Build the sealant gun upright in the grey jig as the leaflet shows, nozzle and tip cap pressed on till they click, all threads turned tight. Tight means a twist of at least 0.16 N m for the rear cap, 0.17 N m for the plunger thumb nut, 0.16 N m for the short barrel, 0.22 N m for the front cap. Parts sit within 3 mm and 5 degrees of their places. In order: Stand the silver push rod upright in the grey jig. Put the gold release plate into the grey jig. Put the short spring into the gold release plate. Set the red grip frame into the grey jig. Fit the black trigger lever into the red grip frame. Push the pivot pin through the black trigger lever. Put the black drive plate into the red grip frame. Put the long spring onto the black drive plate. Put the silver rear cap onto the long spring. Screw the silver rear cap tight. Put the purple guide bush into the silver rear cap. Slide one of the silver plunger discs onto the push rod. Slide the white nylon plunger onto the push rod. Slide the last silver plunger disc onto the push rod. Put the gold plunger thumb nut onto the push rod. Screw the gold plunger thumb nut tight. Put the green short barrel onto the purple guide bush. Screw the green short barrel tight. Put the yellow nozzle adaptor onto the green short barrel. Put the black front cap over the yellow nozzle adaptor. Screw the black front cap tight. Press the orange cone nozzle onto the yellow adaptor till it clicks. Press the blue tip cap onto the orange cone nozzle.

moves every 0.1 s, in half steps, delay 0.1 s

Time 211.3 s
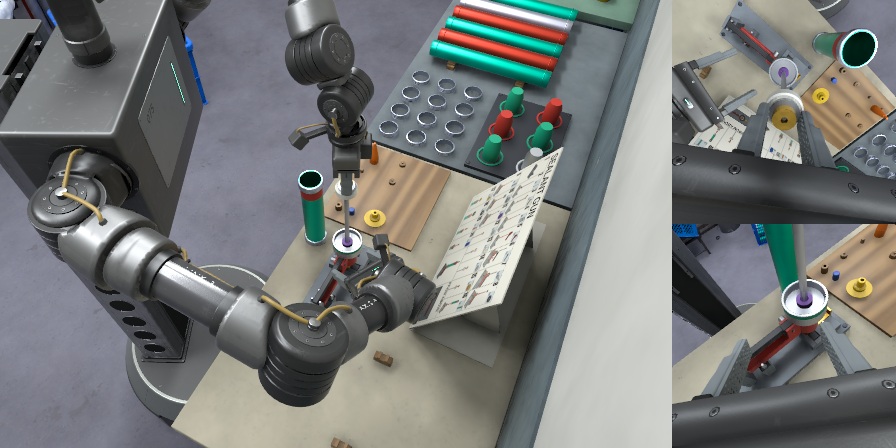C554 R501743394457560567584500554076e484664314 L499701413500600500501500600032e476596463

hold
hold
L500500500500454500500
L500500500500408500500
L500500502500384500500
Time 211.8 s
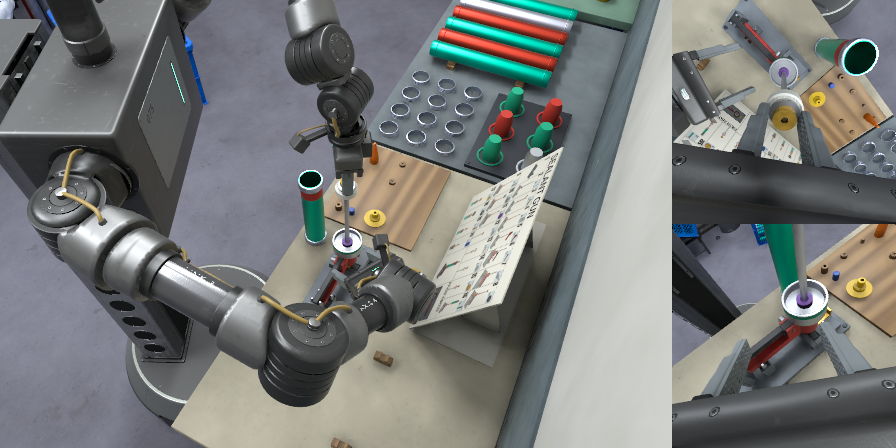C554 R501743394457560567584500554076e484664314 L499701413500600500482500598032e477596464

L500500500500380500500
L500500500500382498500
L498500500500382498500
L498500500500380500500
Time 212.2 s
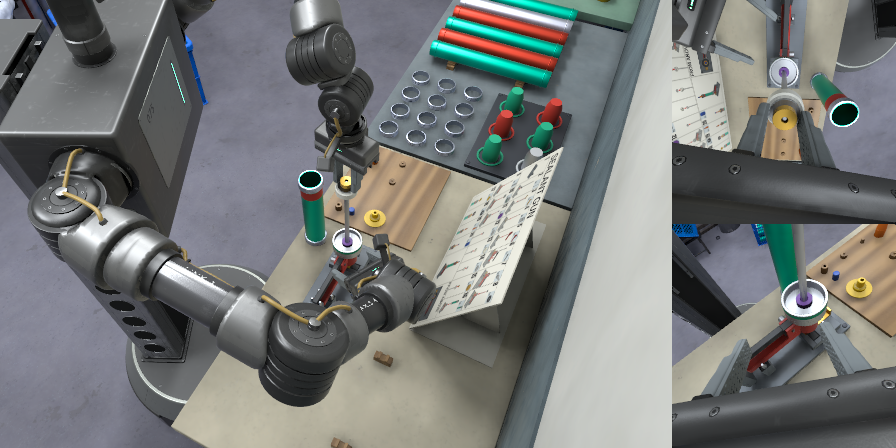C554 R501743394457560567584500554076e484664314 L499701413500600500415500553032e482601467

L500498500500378500500e516520511
L500500500500382500500
L500500500500380500500
L498500500500382500500
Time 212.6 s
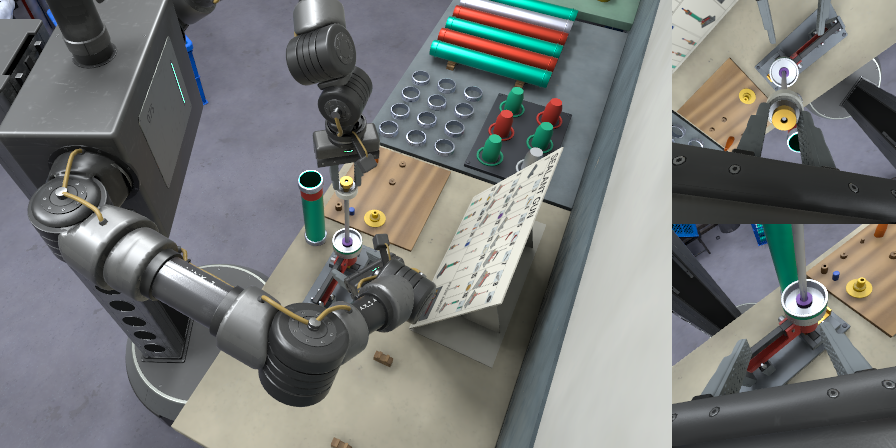C554 R501743394457560567584500554076e484664314 L499701413500600500407500462032e486607470

L500500500500382500500
L500500500500380500500e511520504
L500500500500380500500
L500500500500380500500
